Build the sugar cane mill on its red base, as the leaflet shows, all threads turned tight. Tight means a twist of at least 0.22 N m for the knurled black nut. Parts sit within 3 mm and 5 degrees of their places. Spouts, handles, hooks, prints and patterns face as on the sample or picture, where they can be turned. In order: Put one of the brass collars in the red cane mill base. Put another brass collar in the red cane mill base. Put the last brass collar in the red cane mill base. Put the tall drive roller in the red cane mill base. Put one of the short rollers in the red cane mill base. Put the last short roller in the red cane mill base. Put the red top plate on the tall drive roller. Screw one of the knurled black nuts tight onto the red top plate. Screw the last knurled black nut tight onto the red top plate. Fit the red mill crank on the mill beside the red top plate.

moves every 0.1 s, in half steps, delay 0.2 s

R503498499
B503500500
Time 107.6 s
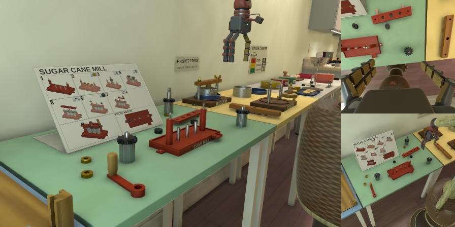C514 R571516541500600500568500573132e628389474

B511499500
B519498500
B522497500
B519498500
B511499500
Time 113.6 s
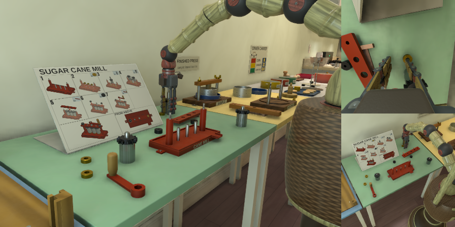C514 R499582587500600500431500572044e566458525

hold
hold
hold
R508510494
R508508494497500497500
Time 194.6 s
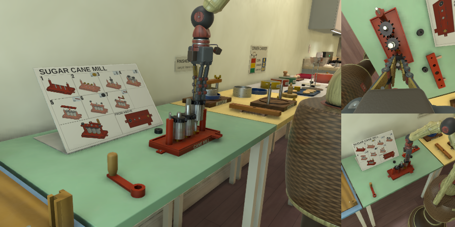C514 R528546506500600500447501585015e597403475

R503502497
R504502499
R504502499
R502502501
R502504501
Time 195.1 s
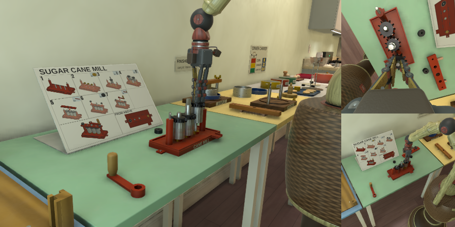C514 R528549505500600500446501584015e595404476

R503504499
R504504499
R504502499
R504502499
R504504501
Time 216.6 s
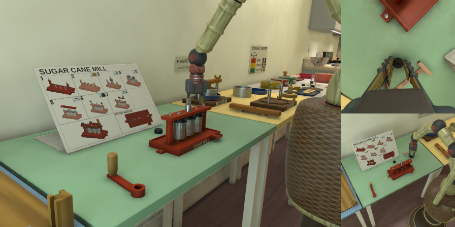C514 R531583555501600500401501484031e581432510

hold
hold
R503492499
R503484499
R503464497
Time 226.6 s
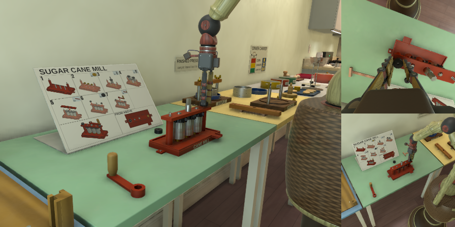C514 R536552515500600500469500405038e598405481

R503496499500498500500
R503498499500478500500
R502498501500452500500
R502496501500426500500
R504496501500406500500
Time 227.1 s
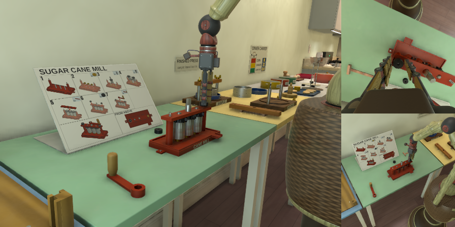C514 R536552515501600500492500400041e597405481

R504496501499396502500
R503496503499394502500
R501496503500396500500
R502498501500396500500
R502498501500394500500
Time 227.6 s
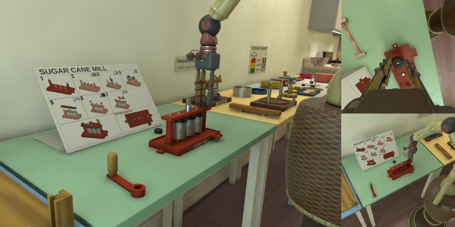C514 R536552516500600500569500428041e598405481

R504496501500394500500
R502496501500394500500
R502496501500394500500
R502498501500394500500
R502498501500394500500
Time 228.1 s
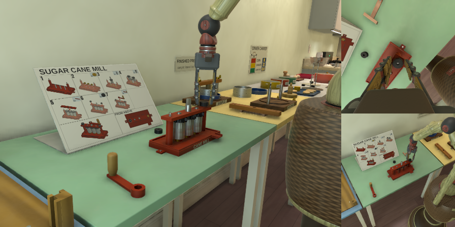C514 R536552516500600500597500526041e597405481

R503498499500394500500
R503496499500394500500
R503496499500394500500
R503496499500394500500
R503496499500394500500
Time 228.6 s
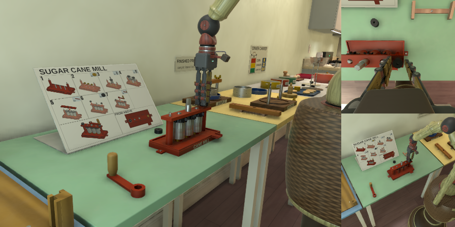C514 R535552516500600500533500594041e597405481

R503498499500394500500
R503498499500394500500
R503498499500394500500
R503496499500394500500
R505496497500394500500
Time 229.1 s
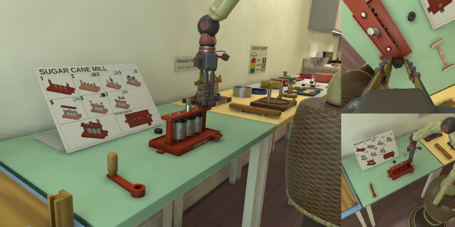C514 R535552515501600500449500586041e597405481

R505496497500394500500
R504496499500394500500
R504496501500394500500
R504496501500396500500
R504498499499396502500
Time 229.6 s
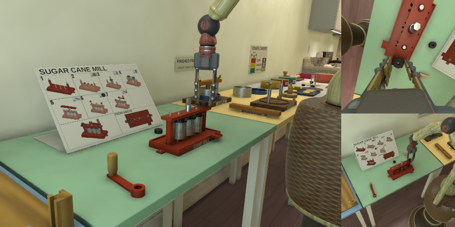C514 R536552515501600500400501506041e597405480

R504498499499396502500
R504496499500408500500
R504496501500426500500
R504496501500454500500
hold
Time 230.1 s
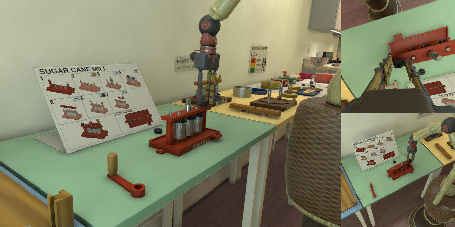C514 R536552515500600500433500426041e598404480

hold
hold
R503496499500500500484
hold
hold
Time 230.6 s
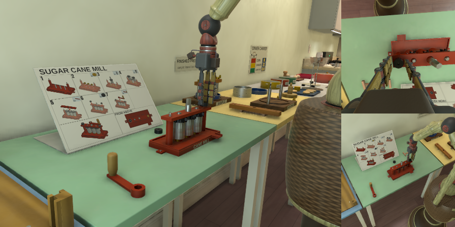C514 R536552515500600500436500423041e598404480

hold
R504498501
hold
hold
hold
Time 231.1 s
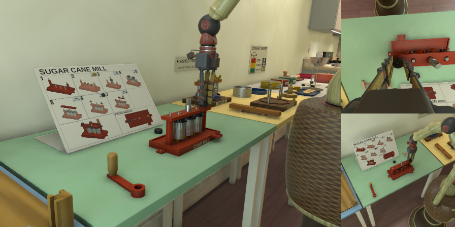C514 R536552515500600500436500423031e598404480

R504498501500510500500
R504498501500534500500
R504498501500560500500
R502498501500586500500
R502498501500600500500
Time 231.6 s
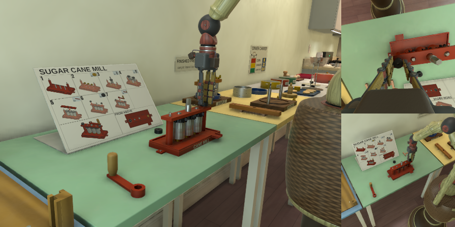C514 R536552515500600500416500446031e598404481

R502498501500606500500
R504498501500608500500
R503498503500608500500
R503498503500606500500
R503498503500606500500
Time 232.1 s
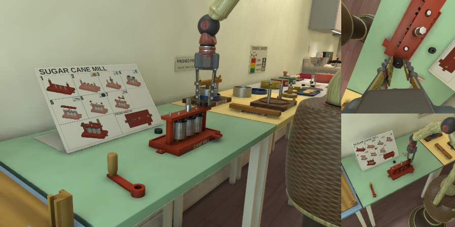C514 R535552515501600500408501539031e597405481

R503498503502606501500
R503498503502608501500
R505498504500608500500
R506498502500606500500
R506498502502606501500
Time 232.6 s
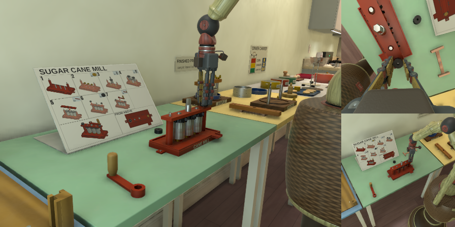C514 R535552515500600499471501596031e597405481

R506498502502606501500
R506498502500606500500
R506498502500606500500
R506498502500606500500
R506498502500606500500
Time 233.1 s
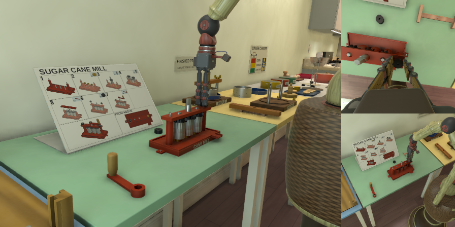C514 R535552516500600500570500572031e597405481

R506498502500608500500
R506498500500606500500
R506498500500606500500
R504498499500606500500
R504498499500606500500
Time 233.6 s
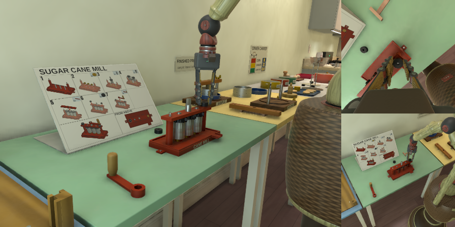C514 R536552516500600500599500483031e598405481

R504498499500606500500
R504498499500606500500
R504498499500606500500
R504498499500606500500
R504498499500606500500
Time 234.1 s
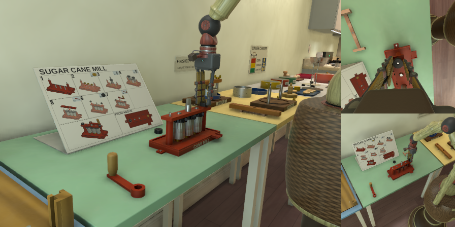C514 R536552515500600500550500414031e598405481

R504498499500600500500
R504498501500584500500
R504498501500560500500
R504498501500532500500
hold
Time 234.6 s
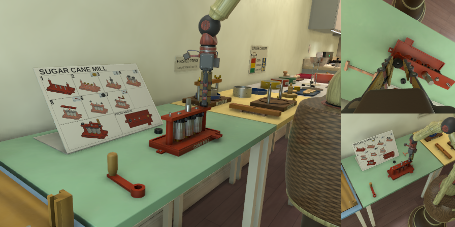C514 R536552515500600500470500405031e598405481

hold
R504496501500500500500
hold
hold
hold
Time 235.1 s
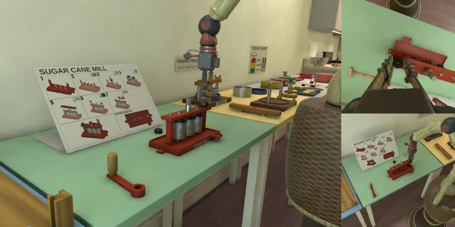C514 R536552515500600500467500405031e598405481

R504496501500498500510
hold
hold
hold
hold
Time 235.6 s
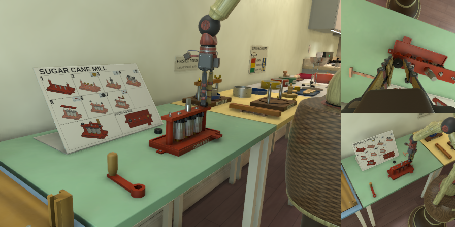C514 R536552515500600500468500405040e598405481

hold
hold
R502498501500482500500
R504498501500458500500
R504496501500432500500
